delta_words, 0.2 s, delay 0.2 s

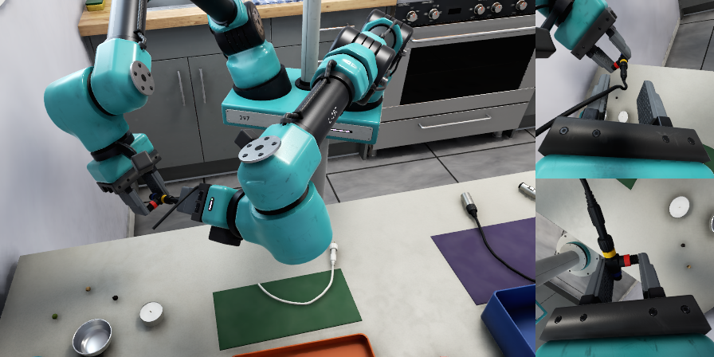R -214 482 513, 36 92 -15, -57 9 -82, 36. L -116 442 458, -73 37 57, 64 67 39, 40. Camera 638, -2 65 76, 100 2 0

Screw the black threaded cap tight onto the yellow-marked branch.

R right 14 down 35 near 8 ccw 15 tipleft 9 close 36 L right 59 up 23 near 25 tipaway 0
